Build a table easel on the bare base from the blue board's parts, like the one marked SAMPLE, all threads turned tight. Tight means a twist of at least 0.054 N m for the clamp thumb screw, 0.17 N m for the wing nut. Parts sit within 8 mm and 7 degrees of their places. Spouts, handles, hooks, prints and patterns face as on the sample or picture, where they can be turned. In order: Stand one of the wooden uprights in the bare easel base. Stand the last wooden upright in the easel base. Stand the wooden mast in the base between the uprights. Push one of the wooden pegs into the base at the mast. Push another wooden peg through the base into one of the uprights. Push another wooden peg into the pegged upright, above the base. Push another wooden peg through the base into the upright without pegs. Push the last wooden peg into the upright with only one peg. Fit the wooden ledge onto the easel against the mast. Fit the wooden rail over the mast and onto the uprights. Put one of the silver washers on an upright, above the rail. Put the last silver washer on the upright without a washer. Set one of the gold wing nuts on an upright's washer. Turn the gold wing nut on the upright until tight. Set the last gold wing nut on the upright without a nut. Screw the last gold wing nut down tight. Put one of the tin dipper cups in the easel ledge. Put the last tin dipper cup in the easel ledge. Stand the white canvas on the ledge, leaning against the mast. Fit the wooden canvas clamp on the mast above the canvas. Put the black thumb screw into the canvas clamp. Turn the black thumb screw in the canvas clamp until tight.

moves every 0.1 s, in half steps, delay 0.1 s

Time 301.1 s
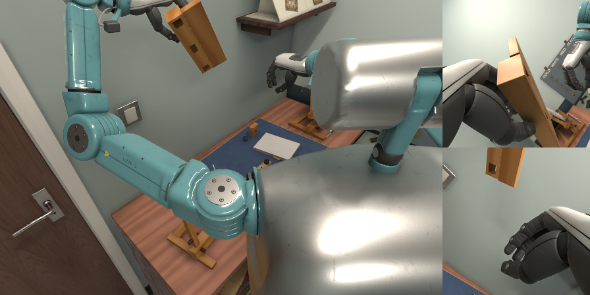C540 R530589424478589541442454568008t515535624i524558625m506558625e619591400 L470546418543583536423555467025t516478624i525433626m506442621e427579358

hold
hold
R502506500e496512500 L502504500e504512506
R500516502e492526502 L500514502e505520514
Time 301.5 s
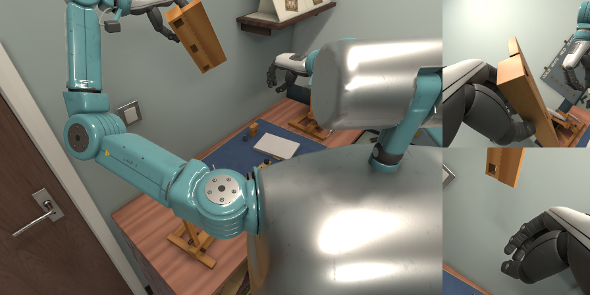C540 R530589424478589541442454568008t515535624i524558625m506558625e619591400 L470546418543583536423555467025t516478624i525433626m506442621e427579358

R498524502e490538505 L500524502e505530516
R500530500e490544507 L498530502e505538516
R500540500e490552507 L500538500e505546518
R500548500e492558506 L500544500e503552516
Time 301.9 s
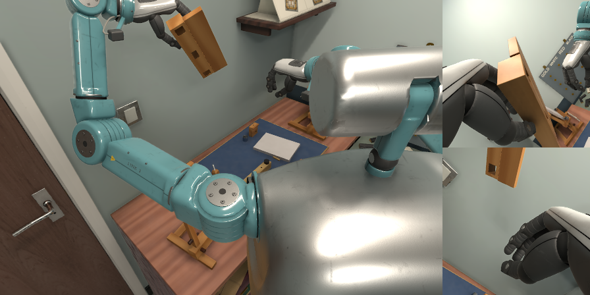C540 R530594424478589541442454568008t515535624i524558625m506558625e618599401 L470551419543583536423555467025t516478624i525433626m506442621e428586361

R500550500e494558506 L502550500e501554510
R500546500e494554508 L500546500e501550510
R500544500e492552508 L500542500e503548514
R500542500e492550508 L500540500e503546514
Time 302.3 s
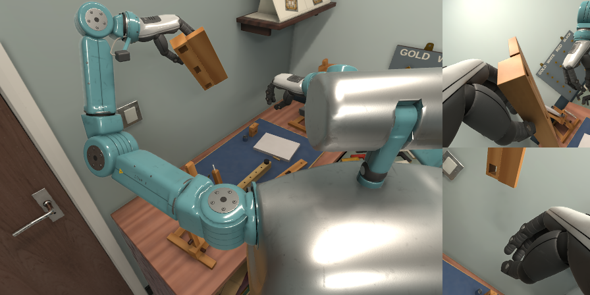C540 R530604424478589541442454568008t515535624i524558625m506558625e616611402 L470562419543583536423555467025t516478624i525433626m506442621e428597364

R500540500e492546508 L500538500e501542512
R500540500498500500500e492546508 L500538500498500500500e501542510
R500540500e492544508 L500538500e501542512
R500538500e493544510 L500536500e501542512
